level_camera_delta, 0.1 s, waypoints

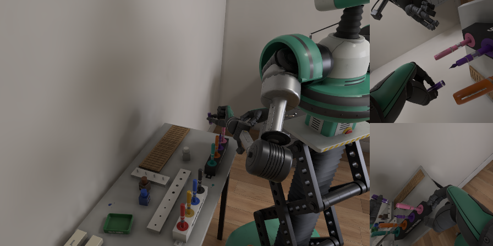R 282 735 1146, -71 29 -64, -52 39 76, 27, tips 15 26 124, 24 68 125, 6 67 125, -10 40 66, -22 39 60. L 117 653 1071, -81 22 55, -56 1 -83, 3, tips 15 -34 124, 16 -59 126, 7 -45 63, -10 -42 56, -22 -42 51. Base. Camera 840, 0 54 84, 100 0 0

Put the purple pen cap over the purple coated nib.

R498501500500500500501t500499500i500500500m501501500r500500499l500500500 L543507472511503518497t501489497i502511497m500501501r500501501l500500500 B500500500
